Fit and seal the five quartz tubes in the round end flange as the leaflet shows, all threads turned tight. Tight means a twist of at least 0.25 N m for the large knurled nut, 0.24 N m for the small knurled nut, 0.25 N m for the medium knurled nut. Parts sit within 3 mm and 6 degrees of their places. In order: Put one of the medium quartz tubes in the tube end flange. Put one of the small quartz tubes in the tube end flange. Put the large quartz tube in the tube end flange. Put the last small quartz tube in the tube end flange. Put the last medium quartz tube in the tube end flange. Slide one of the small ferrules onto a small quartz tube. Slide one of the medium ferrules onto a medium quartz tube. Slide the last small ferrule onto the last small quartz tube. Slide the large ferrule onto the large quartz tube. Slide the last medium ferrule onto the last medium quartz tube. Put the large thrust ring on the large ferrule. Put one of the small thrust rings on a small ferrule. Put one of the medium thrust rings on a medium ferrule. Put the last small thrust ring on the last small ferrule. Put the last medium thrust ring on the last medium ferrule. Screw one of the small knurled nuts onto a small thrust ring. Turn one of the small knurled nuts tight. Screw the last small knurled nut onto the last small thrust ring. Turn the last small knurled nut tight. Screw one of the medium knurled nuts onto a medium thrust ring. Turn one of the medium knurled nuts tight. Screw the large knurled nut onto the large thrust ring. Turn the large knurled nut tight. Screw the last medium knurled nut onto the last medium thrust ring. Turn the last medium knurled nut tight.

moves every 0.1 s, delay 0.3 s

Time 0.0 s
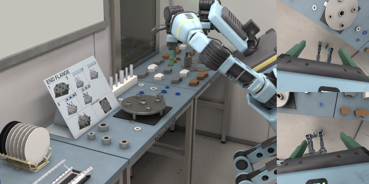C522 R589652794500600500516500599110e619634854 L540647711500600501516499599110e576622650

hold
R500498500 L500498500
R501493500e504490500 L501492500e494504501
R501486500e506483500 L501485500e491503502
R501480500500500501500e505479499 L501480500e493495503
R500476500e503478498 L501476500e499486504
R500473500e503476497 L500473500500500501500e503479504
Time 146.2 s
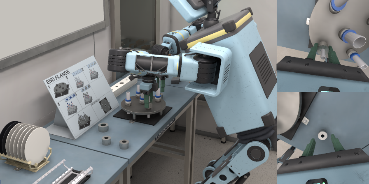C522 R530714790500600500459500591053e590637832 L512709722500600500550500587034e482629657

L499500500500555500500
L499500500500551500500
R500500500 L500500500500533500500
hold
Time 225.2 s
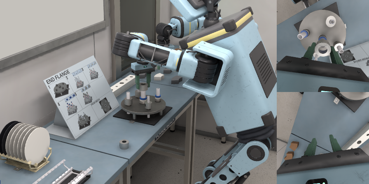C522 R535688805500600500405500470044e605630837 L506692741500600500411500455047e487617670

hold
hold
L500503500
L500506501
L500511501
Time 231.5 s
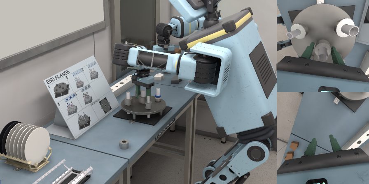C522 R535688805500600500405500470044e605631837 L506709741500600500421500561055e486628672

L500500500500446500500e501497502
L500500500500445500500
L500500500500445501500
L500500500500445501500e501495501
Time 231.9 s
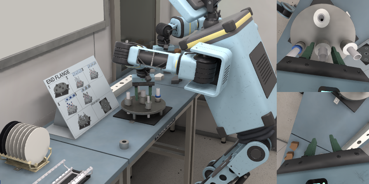C522 R535688805500600500405500470044e605631837 L506708741500600500401500484055e486627672

L500500500500446500500
L500500500500445500500
L500500500500444500500e502494503
L500500500500445500500
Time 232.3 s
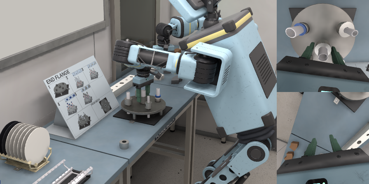C522 R535688805500600500405500470044e605631837 L506708741500600500444500417055e487625673

L500500500500445500500
L500501500500445500500
L500500500500450500500
L500500500500468500500
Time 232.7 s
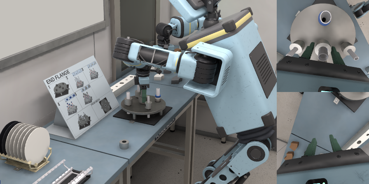C522 R535688805500600500405500470044e605630837 L506708741500600500523500403055e487623674

hold
hold
L500499500500500500485
hold
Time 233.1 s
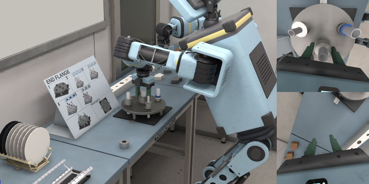C522 R535688805500600500405500470044e605630837 L506709741500600500579500439055e488622674

hold
hold
L500500500500504500500
L500500500500523500492
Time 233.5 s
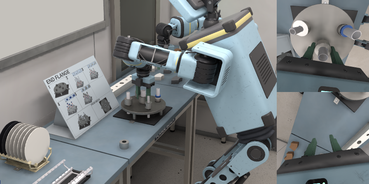C522 R535688805500600500405500470044e605630837 L506708741500600500580500441047e488622674

L500500500500544500500e500500500
L500500500500553500500
L500500500500554500500
L500500500500555500500
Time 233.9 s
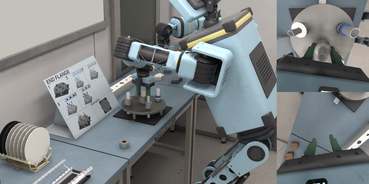C522 R535688805500600500405500470044e605630837 L506708741500600500571500429047e487622674

L500500500500555500500
L500500500500555500500
L500500500500556500500e499502498
L500500500500556500500
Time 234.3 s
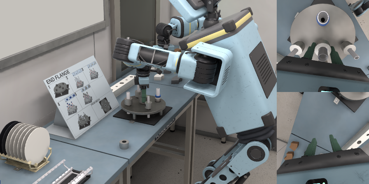C522 R535688805500600500405500470044e605630837 L506708741500600500498500400047e487624673

L500500500500554500500
L500500500500555500500
L500500500500556500500e500501500
L500500500500555500500
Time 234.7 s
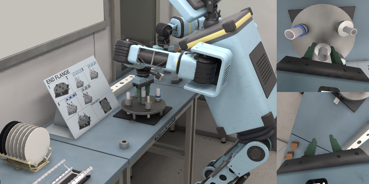C522 R535688805500600500405500470044e605631837 L506708741500600500425500434047e487626673

L500500500500554500500
L500500500500555500500
L500500500500555500500
L500500500500555500500e500501501
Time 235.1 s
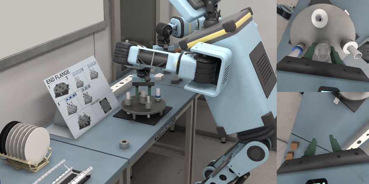C522 R535688805500600500405500470044e605630837 L506709741500600500400500510047e486627672

L500500500499555500500
L500500500499556500500
L500500500500555500500
L500500500499555500500
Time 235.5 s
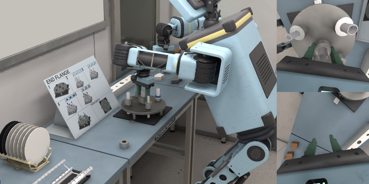C522 R535688805500600500405500470044e605631837 L506709741500600500439500579047e486628672

L500500500499555500500e501499502
L500500500499555500500
L500500500499555500500
L500500500499555500500
